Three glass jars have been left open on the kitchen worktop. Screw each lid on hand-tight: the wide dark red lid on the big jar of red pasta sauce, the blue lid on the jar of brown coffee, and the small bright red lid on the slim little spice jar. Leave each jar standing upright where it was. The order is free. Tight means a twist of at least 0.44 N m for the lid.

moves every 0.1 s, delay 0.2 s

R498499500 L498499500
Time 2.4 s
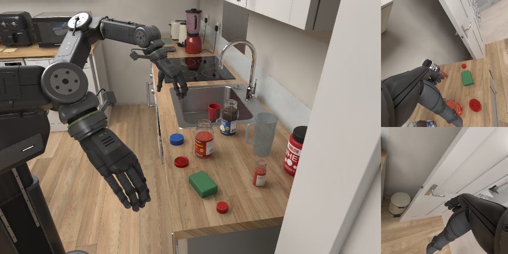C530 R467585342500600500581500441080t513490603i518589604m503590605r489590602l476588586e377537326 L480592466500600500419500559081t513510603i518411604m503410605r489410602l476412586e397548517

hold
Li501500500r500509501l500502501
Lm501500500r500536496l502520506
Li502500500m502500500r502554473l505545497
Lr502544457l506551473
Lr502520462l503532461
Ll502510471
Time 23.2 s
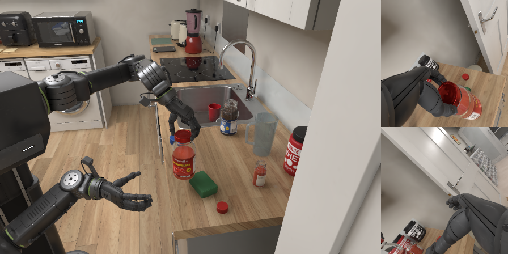C530 R464631392591500540540500409080t512485600i518595601m503594603r489595599l476593582e362652347 L492611427500600499405500530052t512492605i520428605m505427606r491464547l482465543e444582505

L491496483500490499500e510467485
L491496483501489499500e510466484
L489497477501488500500e513460475
L485499469500485500500e516452462
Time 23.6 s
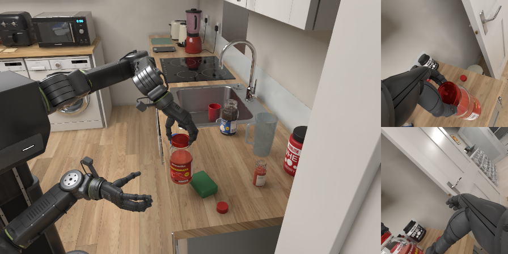C530 R464631392591500540540500409080t512485600i518595601m503594603r489595599l476593582e362652347 L489612421500600499402500522052t512492605i520428605m505427606r491464547l482465543e448573499

L482500463500483500500e516444450
L479500460500482499500e514444442
L476499461500481500500e509448437
L473499463500481500500e503453435
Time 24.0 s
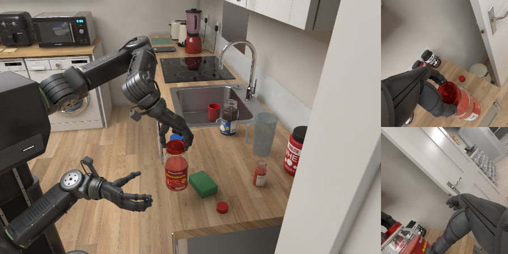C530 R464631392591500540540500409080t512485600i518595601m503594603r489595599l476593582e362652347 L485613411500600500400500505052t512492605i520428605m505427606r491464547l482465543e454556484

L469499467500481500500e496456436
L466498470500482500500e489458436
L464497474500483500500t504463490m500520495e482460440
L464496479500484500500e477464445
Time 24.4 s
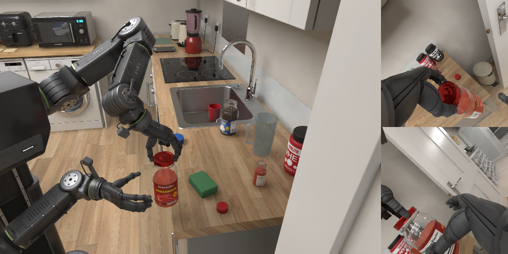C530 R464631391591500540540500409080t512485600i518595601m503594603r489595599l476593582e362652347 L476613398500600500402500482052t512492605i520428605m505427606r491464547l482465543e453540462

L473497487500488500500e480475461
L484497493e488487480
Le496496493
L498497501
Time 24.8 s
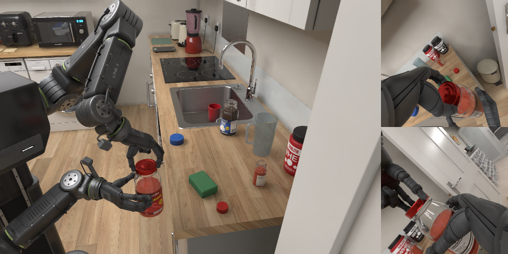C530 R464631391591500540540500409080t512485600i518595601m503594603r489595599l476593582e362652347 L465613391501600500406501465052t513492605i520428605m505427606r491464547l482465543e446530447

hold
hold
hold
hold
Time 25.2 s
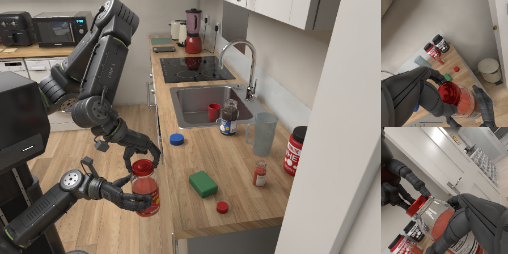C530 R464631392591500540540500409080t512485600i518595601m503594603r489595599l476593582e362652347 L465613392500600500407500464052t513492605i520428605m505427606r491464547l482465543e446530447

R497499500 L497497499
R497499500
hold
hold
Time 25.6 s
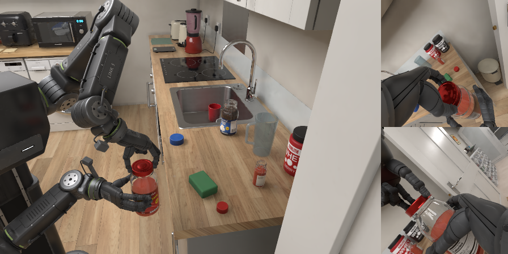C530 R464631392591500540540500409080t512485600i518595601m503594603r489595599l476593582e362652347 L465613391500600500406500465052t513492605i520428605m505427606r491464547l482465543e446530447

hold
hold
Rt500504502i500494503m500495502r500496503l500495503 Lt503459488i498521497m500521494
Lt503459487m500522494
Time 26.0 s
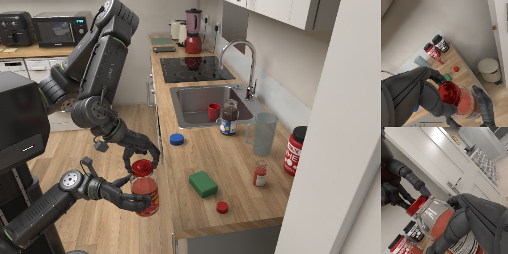C530 R464631391591500540540500409080t512485600i518595601m503594603r489595599l476593582e362652347 L465613391500600500406500465052t513492605i520428605m505427606r491464547l482465543e446530447

Rt500504502i500494503r500495502l500496503 Li498522497
Ri500495502m500496501r500493501l501498502
Rt500502501r500494500
Rt500502501i500495500m500494500r500495500l501497502
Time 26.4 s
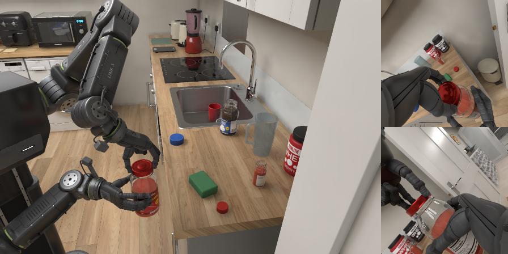C530 R464631392591500540540500409080t512488602i518589604m503590605r490591602l476588585e362652347 L465613391500600500406500465052t513492605i520428605m505427606r491464547l482465543e446530447

Rt500502501i500496500m500494500r500495500l500497502
Rt500502501i500496500m500494500r500495500l500497502
Rt500505501i500495500m500494500r500495500l500496502
Rt500507501i500495500m500494500r500495500
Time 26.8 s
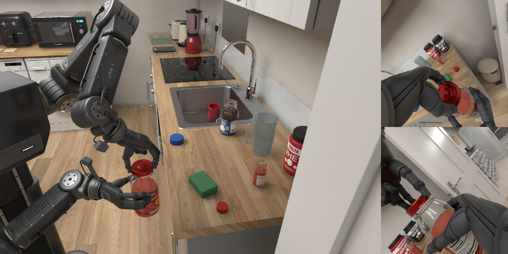C530 R464631391591500540540500409079t512491604i517583605m503583605r490582602l477585588e362652347 L465613391500600500406500465052t513492605i520428605m505427606r491464547l482465543e446530447

Ri500498500m500494500r500495500l500497501
Rt500507502i500497501m500498501r500499500l500494502
Rt500524502i500489501m500495500r500497500l500495502
Rt501541499i500480500m500491499r500495500
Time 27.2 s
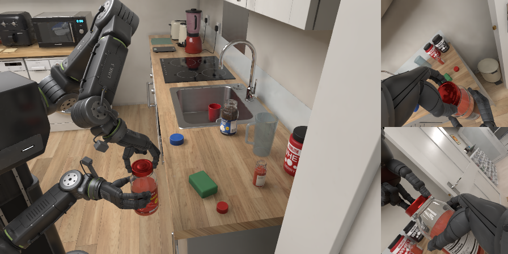C530 R464631391591500540540500409072t513494604i517579605m503578605r490578602l477580590e362652347 L465613391500600500406500465052t513492605i520428605m505427605r491464547l482465543e446530447

R498499499500497500500t502545497i500477500m500488499r500494500 L498497500500506500500e496497502
R499499498500492500500t502543496i500477499m500487499r500493500 L498497500500518500500
R499498497500486500500 L497496500500533500500
R500498497500481500500i499477499r500492501e501488464 L497497500499547500500e513521551
